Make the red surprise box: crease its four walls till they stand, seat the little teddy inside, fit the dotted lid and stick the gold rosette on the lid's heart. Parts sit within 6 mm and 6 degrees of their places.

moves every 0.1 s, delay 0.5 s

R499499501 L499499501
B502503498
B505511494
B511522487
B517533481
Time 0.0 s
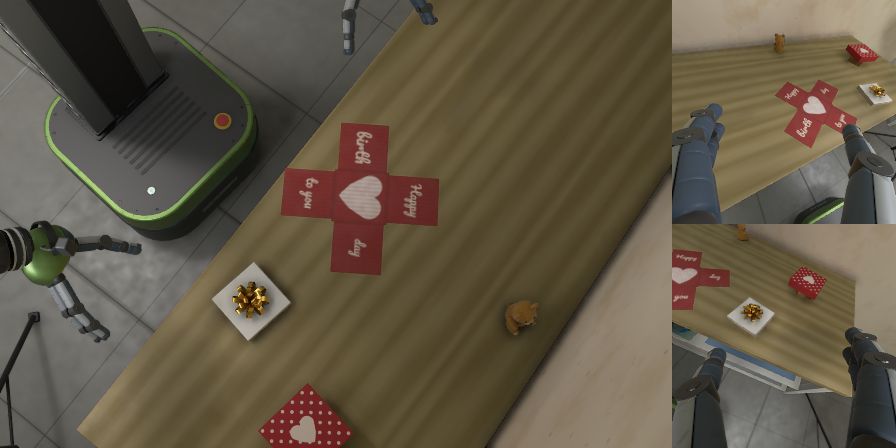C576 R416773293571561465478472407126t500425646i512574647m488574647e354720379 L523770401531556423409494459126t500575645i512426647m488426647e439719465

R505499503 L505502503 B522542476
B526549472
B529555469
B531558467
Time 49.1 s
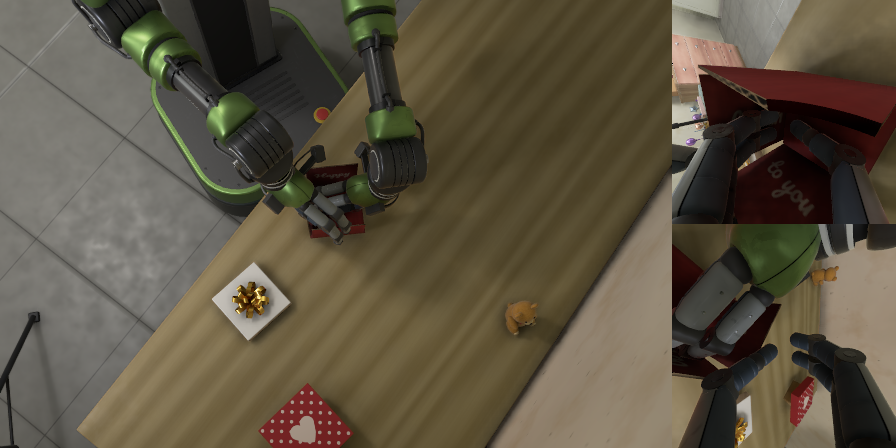C576 R500791321564561453549421464014t500484646i512515646m488515647e415755404 L495812336426567491566574507011t500514645i512485646m488485646e510742423

R498505506 L499501501t500506502
R498505507 Lt500507502
hold
Rt500488502 Lt500508502
Lt500508503
hold
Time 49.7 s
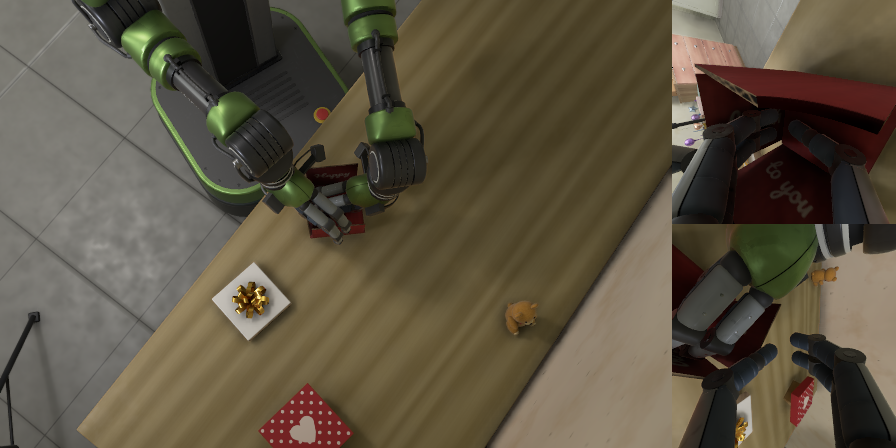C576 R500791321564561453549421464014t500484646i512515646m488515647e415755404 L495812336426567491567574507011t500514644i512485646m488485646e510742423

Rt500487503 Lt500508503
Lt500509503
hold
hold
Lt500509503
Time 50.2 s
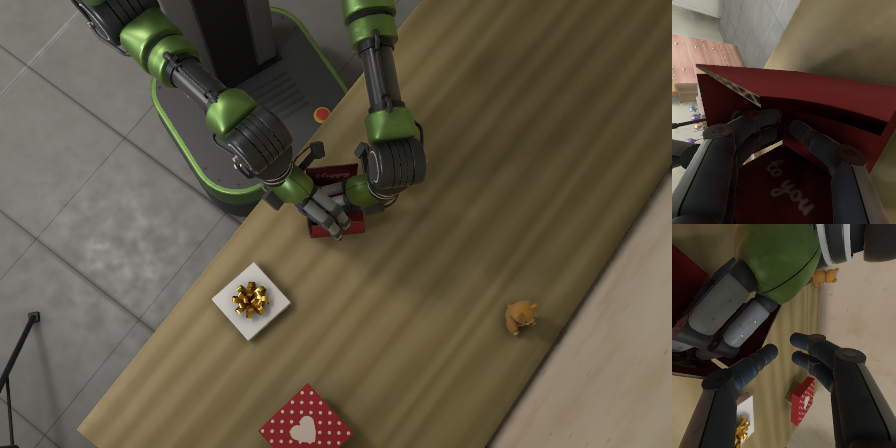C576 R500791322564561453549421464014t500485645i512515646m488515647e414755405 L495812336426567491566574507012t500515645i512485646m488485646e510742422

Rt500486503 Lt500510503
hold
L500500502
L502496502
Rt500486504 L504489503498500499500t500510503
L507480503495500499500
L512471504491500498500
L517464506489500497500t500496498
L524465507488500493500t500493497
L530471507489499489500t500493497
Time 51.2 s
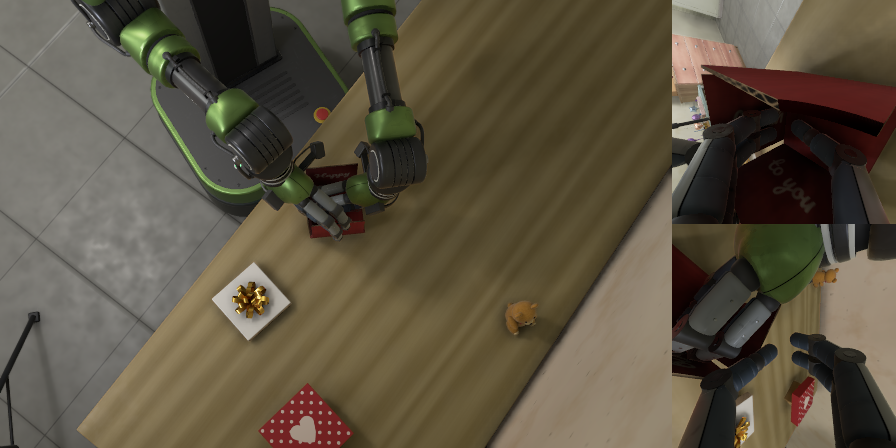C576 R500791322564561453549421464014t500484645i512515646m488515647e414755405 L495810337426567491567574507019t500522648i512485646m488485646e510742423

L529484506492498485500t500496499
Rt500487503 L524499504495497483500t500498500
L519508502496497486500
L519512500497498491500
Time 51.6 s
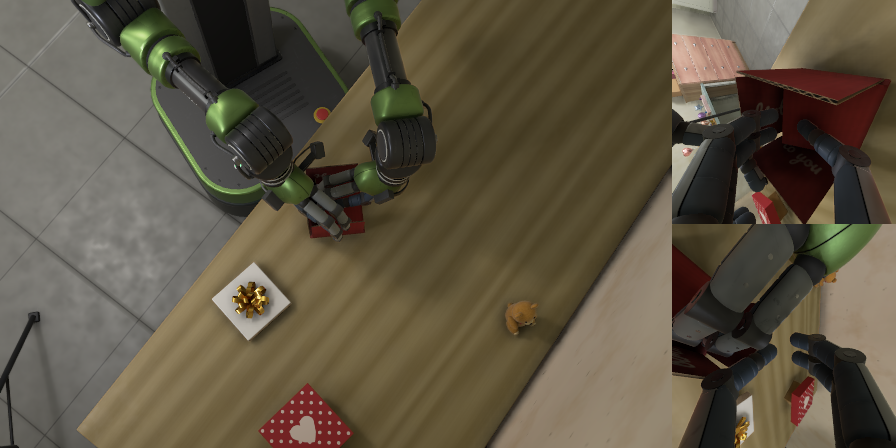C576 R500791322564561453549420464015t500484646i512515646m488515647e414755405 L502799338430569482571571497017t500519646i512485646m488485646e510747432

L517509499497499496500
L513505500
L506498501
L500490503499500500500
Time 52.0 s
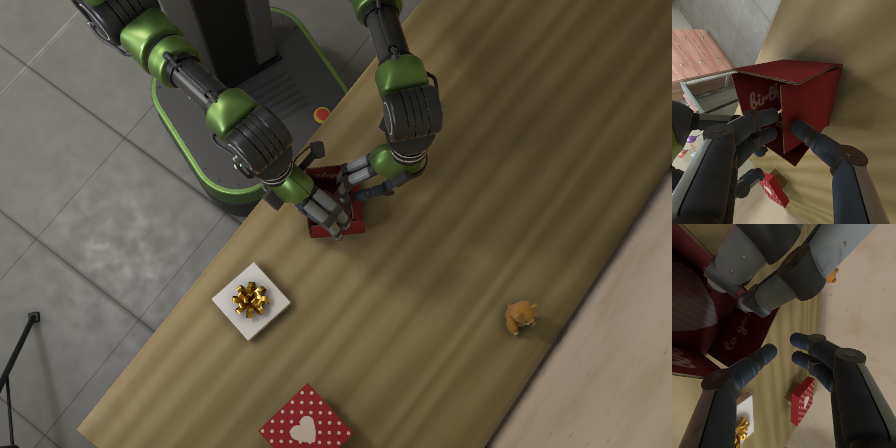C576 R500791322564561453549421464015t500484646i512515646m488515647e414755405 L510798339444579475582557495014t500517646i512485646m488485646e509749438

R499502502 L498481505
R499497502 L497474508499500501500
R499491502 L500472512499501502500
R499485501t500490502 L504474517499501503500
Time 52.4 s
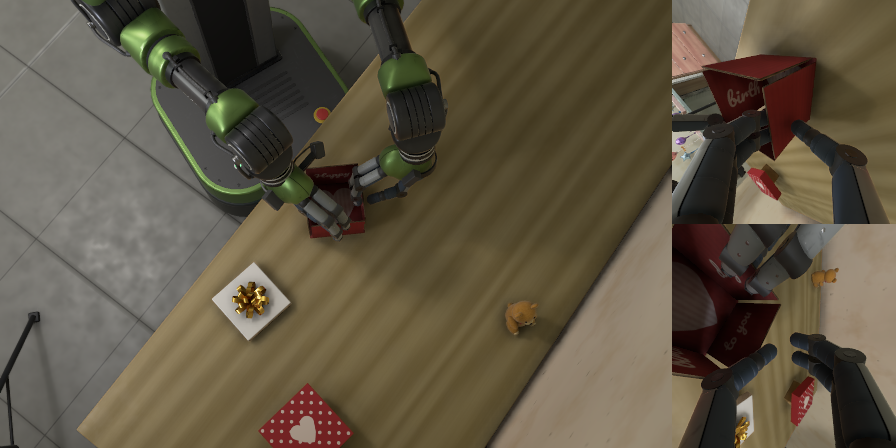C576 R500791322564561453549421464015t500484646i512515646m488515647e414755405 L515800339446579473583555495014t500516646i512485646m488485646e510749438

R498483501 L506479518500501504500
R499483501t500504499 L505485515500501504500
Rt500510497 L503491510
R500494501t500510497
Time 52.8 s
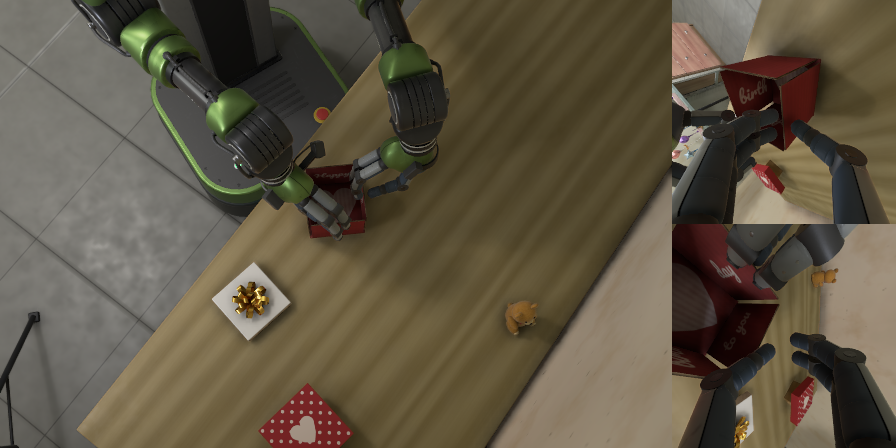C576 R500789322564561453549421464020t500478647i512515646m488515647e415755405 L514793341445579472583556494014t500516646i512485646m488485646e509750441

Rt500507498
hold
hold
hold
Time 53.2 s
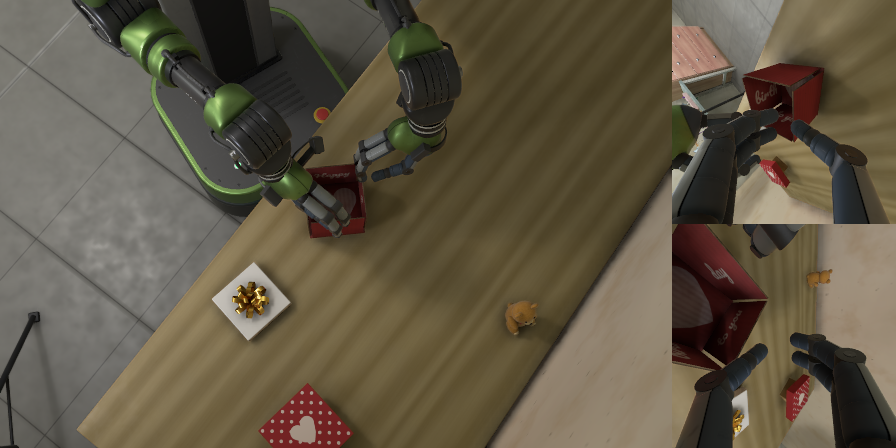C576 R500784322564561453549421464019t500479647i512515646m488515647e415755404 L516787346441576473580559493014t500516646i512485646m488485646e510751443

hold
hold
R499500502 L500499502
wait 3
R499498500 L509498502500501498500t500505500i500494500m500494500
R498497499 L520496504501502496500t500513500i500486500m500486500
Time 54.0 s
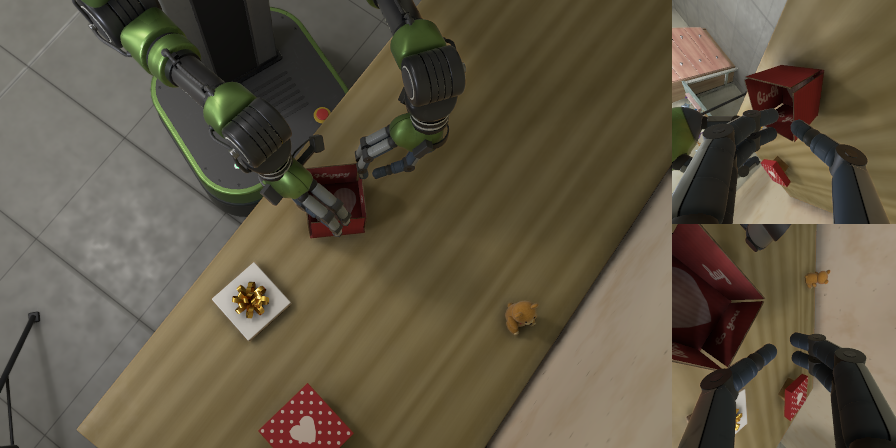C576 R500784322564561453549421464015t500483645i512515646m488515647e415755404 L516787346441576473580559493014t500516646i512485646m488485646e510751444

R496495498 L536493506502504493500t500518500i500482500m500482500
R494493497 L549491508503505491500
R492491496 L558490509504506489500
R491490496 L561490510504506488500
R491490496 L563489511504506488500
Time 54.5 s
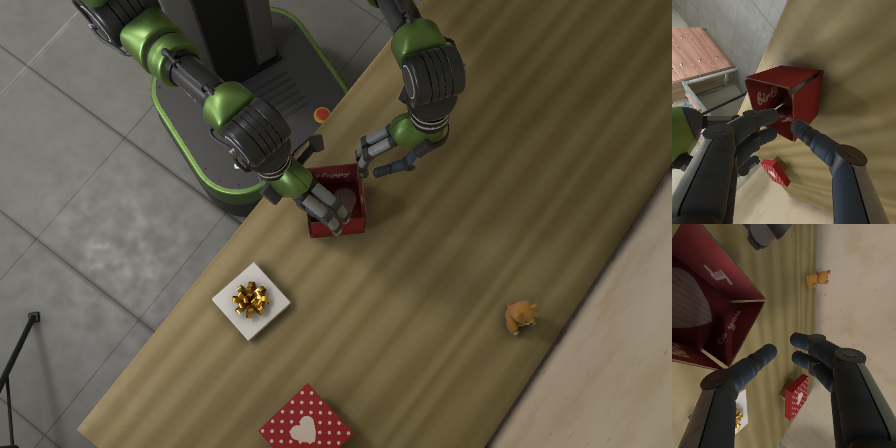C576 R499784323564561453549421464015t500483645i512515646m488515647e415755404 L518786347442577473581558492019t500519646i512483646m488483646e510751443

R492491496 L563489511504506488500i500499500m500499500
R493492497 L563488511505506487500
R494494497 L563488511505506487500
R496496499 L562489511504507487500
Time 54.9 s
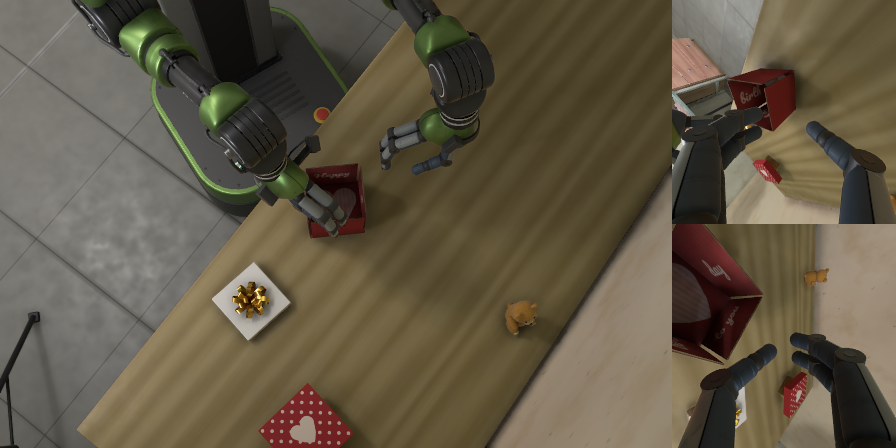C576 R497781321564561453549421464015t500483645i512515646m488515647e415755404 L537783349450584480587549489051t500535646i512467646m488467646e516749439

R497497499 L562489510504507487500
L562489510504507487500
L562489511504506487500
L562489511504506488500
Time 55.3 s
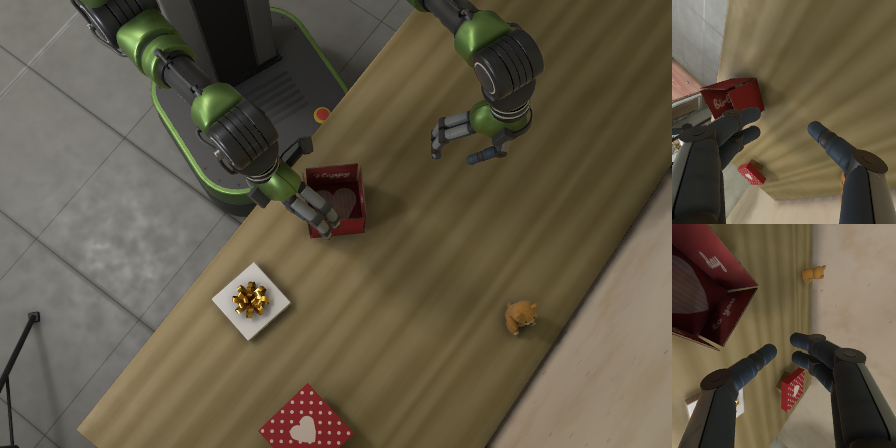C576 R495779320564561453549421464015t500483645i512515646m488515647e415755404 L559780353461591488592537485052t500535646i512466646m488466646e523746434

L561489511504506488500
L556489510504506489500
L549491509503505490500
L537493507502504492500
